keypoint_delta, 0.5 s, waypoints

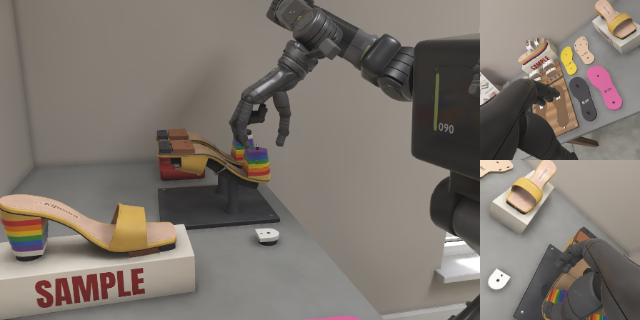R 45 168 751, 0 100 0, -98 0 -21, 52, tips 15 13 124, 23 80 126, 7 80 126, -10 40 66, -21 39 60. L 272 28 381, 0 100 0, 94 0 33, 96, tips 15 12 123, 21 -106 124, 4 -106 125, -13 -107 122, -28 -104 102. Base. Camera 343, 0 27 96, 100 -1 0

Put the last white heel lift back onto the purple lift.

R509589434496501497505501501t500499500i500500500m500500500r500500500l500500500 L500500499500500500500501500 B500500500
